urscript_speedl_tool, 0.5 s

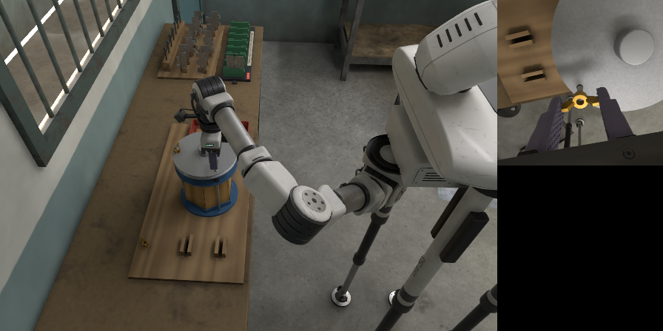R -86 755 730, 0 100 0, 5 0 100, 39. Camera 1829, 1 73 68, 100 -1 0

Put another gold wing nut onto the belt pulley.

speedl(in_tool([-0.001, 0.001, 0.048, 0.00, 0.00, 0.40]), a=5)
rq_move(188)
